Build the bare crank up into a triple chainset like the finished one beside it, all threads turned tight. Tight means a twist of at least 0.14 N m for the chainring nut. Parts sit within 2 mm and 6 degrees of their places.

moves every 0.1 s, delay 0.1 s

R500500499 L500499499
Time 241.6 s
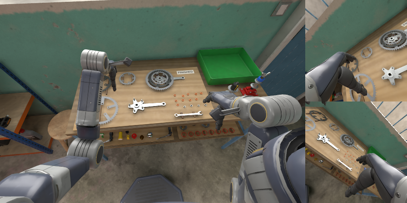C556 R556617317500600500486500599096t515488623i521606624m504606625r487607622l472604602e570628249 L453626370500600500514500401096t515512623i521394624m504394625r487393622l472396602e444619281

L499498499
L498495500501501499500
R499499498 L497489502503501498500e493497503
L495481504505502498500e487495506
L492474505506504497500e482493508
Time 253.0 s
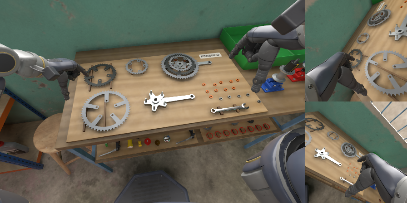C556 R556561317500600500486500599072t515488623i515605624m506544575r490540568l479539564e618560281 L430598338500600500463500407072t515512623i515395624m506457574r490460566l479461560e380589261

Rr500500499l500500498
hold
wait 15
R493504500500499500500t500505502i500489502e502495496 L500502498500501500500t500495502i500511502
R485509502t500512501i500483498e503487493 L500504496500503500500t500488501i500517498
R476514503500498500500t500511501i500484497e503481494 L500506495500505500500t500489501i500516497
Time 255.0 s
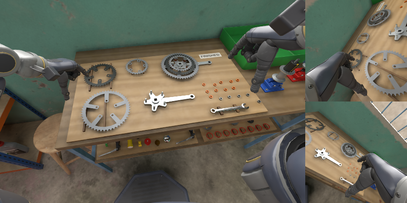C556 R554562317500600500485500599070t515488623i515603624m506543575r490540566l478539560e618559281 L430599338500600500462500407070t515512623i515397624m506457574r490460566l479461560e380589260

R469518504500497500500t500511499i500488489e500474498 L500507494500506500500t500489499i500512489
R462522506501496500500t500509495i501488485e494475511 L499509493500508500500t500491495i501512485
R457525507501496501500t500512488i501489487e485480527 L499511492500509500500t500488488i501511487
R455527507500495501500t500512484i501490493e479488538 L499512492500509500500t500488484i501510493
R455527508500495501500t501511487i501492498e472498546 L499512492500509500500t501489487i501508498
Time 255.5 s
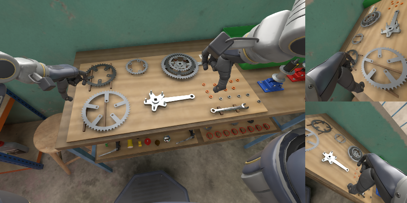C555 R537573321500600500480500598038t516507620i516577610m506543575r490540566l478539560e616547285 L429604335500600500450500413038t516493620i516423610m506457574r490460566l479461560e381593257

R455527508501496501500t501512492e464506550 L500512492500509500500t501488492
R454526507501496500500t501507498i500499499 L500511492500509500500t500497499i501503499m500500499r500500499
R454526507501495500500t500507498i501491497m500500498r500500499l501501499 L499511492500509500500t501487496i503514494m500500497r500500497l500500498
R455526507501495501500t500499500i500499500m500500499r500501500l500501500 L499511492500509500500t500498499i499500500m500499500r499500500l500501500
R455527507500496501500t500501500r500500501e458516532 L500511492500509500500i499497501m500500501r500500501l500500501
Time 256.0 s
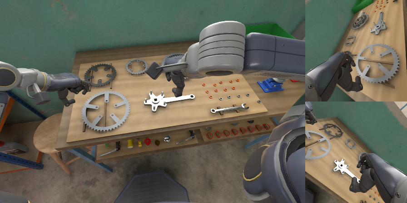C556 R512588325501600500471501596019t517522607i517569607m506543574r490540566l479539560e597547309 L429610330500600500436500423019t516479607i518433606m506457573r490460565l479461559e383597251

R455527508500496500500t501501500i500501501m500500501r500500501e456518529 L501511492500509500500t500502501l500500501
R455527508501496500500t501511497i502490496m500500499r500500498l501500498e456513523 L500512492500509500500
R455527507501496501500t500502499i500501500m500500501r500500499l501500500e459512518 L500511491500509500500
R456527507501496501500e461516515 L500511491500509500500
R456526508501495501500t500496501m500500501r500500501e460515511 L500511492500509500500
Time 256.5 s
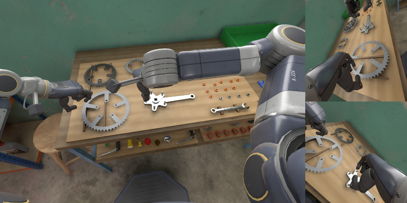C556 R487603330501600499464501593009t517529605i518562605m506543573r490540565l479539559e574553324 L429617326500600500424500435017t517476606i517430607m506457574r490460566l478461560e385601247

R455527508500495501500t500498501 L500512492500509500500
R456526508500496501500 L500511492500509500500
R462523507501496500500e467512503 L501509493500508500500
R469521505501497500500e473509501 L501508494500506500500
R483519503 L501506495500505500500
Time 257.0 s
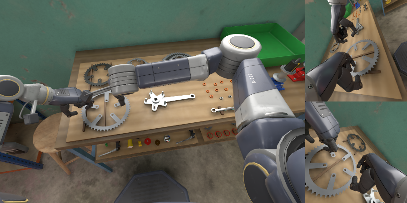C556 R464617335501600500456501590016t517525606i517569607m506543574r490540566l479539560e553561328 L429623322500600500414500449017t517476606i517430607m506457574r490460566l478461560e386603245

R495517500 L501504496500503500500
R501512499500500501500 L501502498500502500500
R502506499
R501502500 L501500499
hold
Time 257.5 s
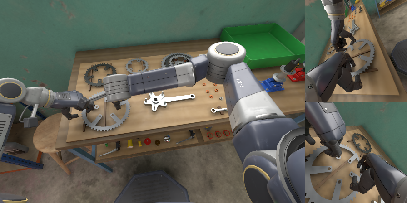C556 R459625336500600500455500589016t517525606i517569607m506543574r490540566l479539560e549566328 L429625321500600500411501454017t517476606i517430607m506457574r490460566l478461560e387604244

hold
L501499499
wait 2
R501500499
L501500499
R502504498 L501503498
R502509497 L501506498500500501500
R502511498500501500500 L501509498
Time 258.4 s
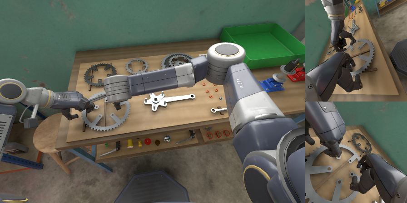C556 R459626336500600500455500589016t517525606i517569607m506543574r490540566l479539560e549566328 L429626321501600500411501454017t517476606i517430607m506457574r490460566l478461560e387605243

R502510499 L501510498e502501497
R501508499 L501508499
R501505499 L501505500
L501502499
R501501500 L501501499
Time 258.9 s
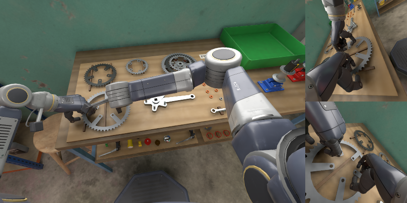C556 R460632335500600500455500589016t517525606i517569607m506543574r490540566l479539560e549570327 L429631321500600500411500454017t517476606i517430607m506457574r490460566l478461560e388606242

hold
hold
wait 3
R502499498
hold
hold
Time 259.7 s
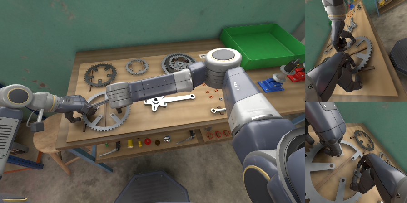C556 R460632335500600500455500589016t517525606i517569607m506543574r490540566l479539560e549570327 L429631321500600500411500454017t517476606i517430607m506457574r490460566l478461560e389606241

R501499499
hold
Rt500504500i500496500 Lt501496500i501504500
Rt500505500 Lt501495500
Ri500495500 Li501505500
Ri500495500 Li500505500
hold
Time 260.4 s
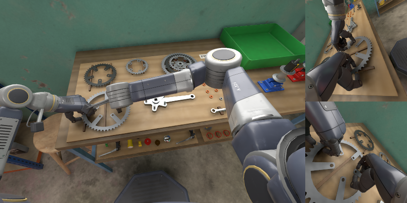C556 R460632335500600500455500589010t517530606i518565608m506543574r490540566l479539560e549570327 L429631321500600500411500454011t518471607i518434607m506457574r490460566l478461560e389606241

Rt500501500i500495500 Lt500499500i500505500
Rt500502500i500501500 Lt500498500i501505500
Rt501503500i500501500 Lt500497500
Rt501503500 Lt500496500i501505500
Rt500503500 Lt500499499i500502499
Rt500503500 Lt501495497i501506497m500500497r500500497l501500498
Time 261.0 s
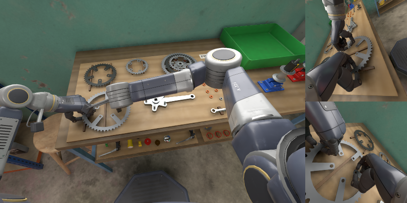C556 R460632335500600500455500589005t518533606i518563608m506543574r490540566l479539560e549570327 L429631321500600500411500454005t518469607i519441608m506457574r490460566l478461560e389606241

Rt500503500 Lt501490495i502509494
Lt501489495i502510494m500500497r500500497l501500497
Lt501488495i502511494m500500497r500500497
Rt500501500 Lm500500497r500500497l501500497
Rt500498499i500498499 Lm500500497r500500497
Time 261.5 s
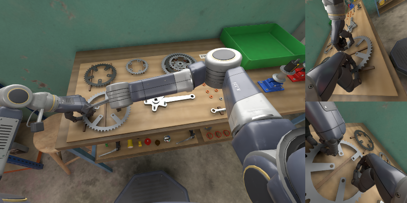C556 R460632335500600500455500589002t518537606i518563608m506543574r490540566l479539560e549570327 L429631321500600500411500454003t518467606i520442607m506456570r490460562l479461556e389606241

Rt500501498i501494498m500500498r500500498l500500498 Lt501491496i500510495m500500497r500500497l500500498
Rt501506496i502491496m500500497r500500497 Lt500495497i499507497m500500497r500500497l500500498
Rt501509495i502490495m500500497l500500497 Lt500496498i499506498m500500497l500500498
Rt501506497i501493497m500500497r500500497l501500497 Lm500500497r500499498l500499498
Rt500504499i500496499m500500497r500500497
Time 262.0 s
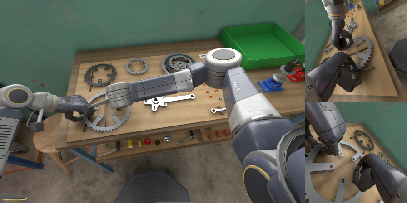C556 R460632335500600500455500589000t518542602i520554604m506543571r490540563l479540557e549570327 L429631321500600500411500454003t518467606i518441608m506456565r491460558l479461553e389606241

Rt499496504i499501504m500500503r500500503l500499503 Li501507496m500499498r499499499l500499499
Rt499499504i499500504 Lr499499499l500499499
Rt500501503i500498503 Lt500495497m500499499
Rt500503501i500497501 L500499499r500499499l500499499
R501499500t501504498i501497499l500501499 L500498499i501508496r500499499
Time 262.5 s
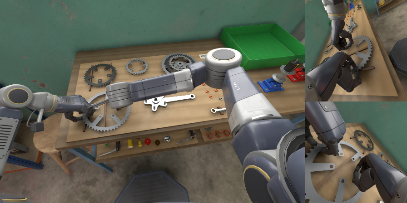C556 R460631335500600500455500589000t518541607i519553608m506543573r490540566l479539559e549570327 L429631321500600500411500454004t518467606i518441608m506455563r490459557l478459551e389606242

R501498500t501509495i502493496m500500497r500500497l501500498e501495501 L501496499t501494497
R501496499t501512492i502489493l501500497 L501495500i502508496r500499499
R501494499t501511493m500500497r500500497l501500497 L501494500
R501492499i500490494m500500497r500500497 L501492499
R501490499t502511493m500500497r500500497l500500497 L501489499i501509495
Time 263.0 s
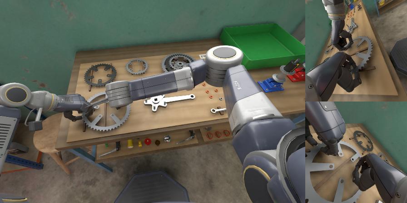C556 R460630335500600500455500589000t517543606i520552607m506543570r490540563l479539556e549568327 L428630321500600500411500454004t518467606i519441608m506455563r490457556l478458551e388606242

R502487499500499500500m500500497r500500497l500500498 L502487499
R503485500m500500497r500500497l500501498 L504485498500499500500t500492496i501510494
R509484502500497501500t502507496i501493497m500500497r500501497l500501498 L511483498500497500500t500491496i502511494
R517483504500496501500t501501499i500499500m500500497l500501498 L519482499500496500500t500490495i502511494
R526486506500495500500t501500499m500501498e532488499 L529486501500496500500t501492497i501506499
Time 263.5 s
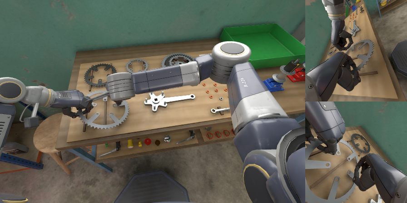C556 R462622336500600500452500588000t517542606i521552607m506543566r491540558l479540553e552565328 L432622320500600500413500452000t518462604i520449604m506455563r490457556l478458551e387604244

R534491507500494500500i499500499m500501500r499502500l500501500 L537491502500495500500
R539496508500494500500m500501502r499501501l500500501 L544495502500494500500t499502503i499499504m500501512r500502510l501502509e504499520
R542498509500494500500r499501502l500500502 L547497502500493500500t499498502i499499502e506500523
R543499509500493500500m500500502r500500502 L547499502500493500500t499497502e508501527
R543500509500493500500m500500502 L547500502500493500500t500495500e511501530
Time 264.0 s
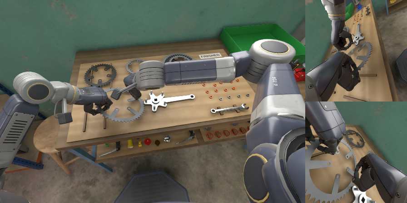C556 R482619341500600500443500582000t517541606i519553607m506544566r490542559l478540554e573561324 L453619321499600500418499442000t517462607i519448608m506457573r490460564l479461559e388603254

R542500510500493500500l501500501 L548500503500493500500t501496497i501504498m500500499l500500499e514500534
R541500510500493500500r500500501 L548500503500493500500t501492494i501508495m500500497r500500497l500500497e517500536
R538500508500494500500 L544499502500494499500t502489492i503511493e518499534
R533500507500495500500 L538500502500495500500i501510494m500500497l501500497
R525500505500496500500 L528501502501495500500m500500497r500500497l501499498
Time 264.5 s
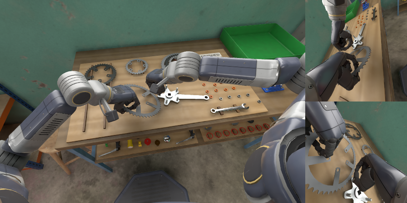C556 R503619346500600500433500574000t517541606i519553607m506544568r490542560l479540555e597559310 L477619323500600499426500433000t517459605i521450607m506457572r490459563l479461557e396603272

R518501503500497500500 L520501501m500500497l501499498
R510501502500498499500t500502499 L512501500500498500500t503489494i502510494m500500497r500500497l500500498
R505501501 L506502500m500500497r500500497l500500498
R502501500500499500500 L503502500i502510493m500500497l500500498
Lt503488493m500500497r500499497l500499498
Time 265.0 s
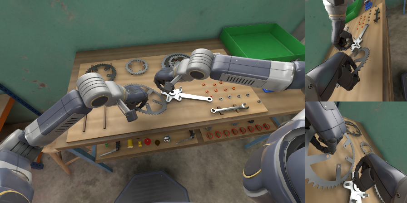C556 R511620347500600500430500571000t517541606i519553607m506544568r490542561l479540555e604558304 L486619324500600500430500429000t516460606i520451607m507456567r490460559l479460554e402603280

Lm500500497l500499498
hold
Lm500499498r499499499l500499499
hold
Lr499499499
Lr500499499
hold
L500500499
R501497499t500498500i499502500m500499502r500499501l500500501 L499500498500499500500
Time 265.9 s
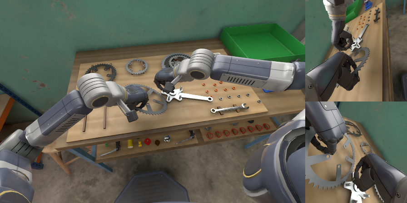C556 R511620347500600500430500571000t517541606i519553607m506544568r490542561l479540555e604559304 L486619324500600500430500429000t516460606i520451607m507455563r490457556l478458551e402603280

R501495499t500490502i499510501m500499504r500499503l501499502 L497500496500496500500
R499493499t500484501i498516501m500500502r500499505l500499504 L496502494500494500500
R498493499500499500500t500485501m500500502l500499504 L495503493500493500500
R496494498500497500500t500491501m500500504r500500502l500500502e497493503 L493505492500492501500
R494495498500496500500t500497499m500500504r500500501l500500501 L493506490500491501500
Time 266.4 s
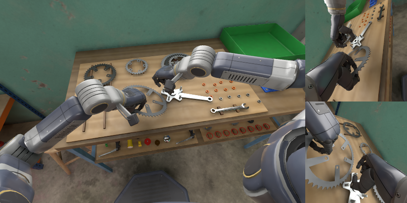C556 R510617347500600500429500570015t517526607i518568608m506544571r490540565l479539559e604557304 L484621321501600500437501422000t516460606i520450607m507455563r490457556l478458551e402605277

R490497498500495500500 L493507490500491500500
R487499497500493500500i500500499 L493508491499491500500
R484500496500491500500 L493508491499491500500t502489494i501508494m500499499r500499499l500500499
R481501496500489500500 L494508491500491500500t502495497i501503497m500499497r500499498l500499498e499506489
R479502496500488500500 L494508492500492500500t501499499i500500499m500499499r500499499l500500499
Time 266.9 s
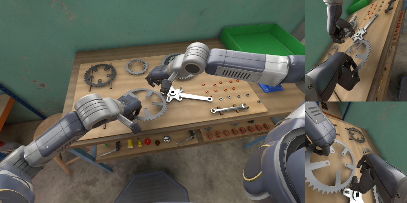C556 R504617346500600500420500560017t517525606i517569607m506544575r490540566l478539559e600556307 L480625317501600500452500413000t517459606i520450607m507455562r490457555l478458551e402610270

R479503495500488500500 L494508493500493501500m500501502r500500502l501501502
R482504496500490500500 L496507493500494501500t501496497i500503498m500501505r500501504l501502503
R485505497500492500500e490505508 L497505494500495500500t501495497m500501503r500501502l501501502
R490504497501494500500e492501506 L498504496500496500500i500505498
R494503498501496500500 L498503497m500500498r500499499l500499499
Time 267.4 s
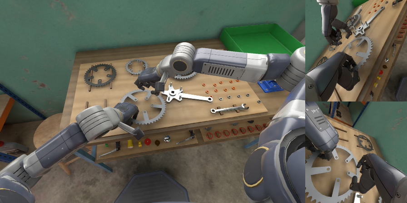C556 R494619345500600500410500543017t517525606i517569607m506544575r490540566l478539559e593560313 L478630313500600500462500407000t517460606i520449607m507456565r490458558l479459552e402613264

R497501498 L499501498500499500500t501495498r500499499
L499500499t501494498
R500500499 Lr499500499
Lm500499500
hold
hold
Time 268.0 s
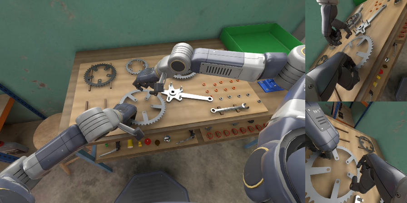C556 R493619345500600500409500541017t517525606i517569607m506544575r490540566l478539559e592559314 L477630313500600500464500407000t517460607i519449608m507455563r489457556l478458551e402614263

Li501505497
R500500499
R500506498500499500500
R499514497
R500518498500499500500
R500518498
R500516499
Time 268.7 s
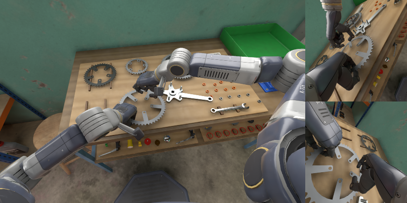C556 R493625344500600500408500540017t517525606i517569607m506544575r490540566l478539559e591563314 L477630313500600500464500407000t517460607i519449608m507455563r489457556l478458551e402614263

R500513499
R500509499e499504500
R500505499e500501500
R500502499e500501500
R500501499e500501500
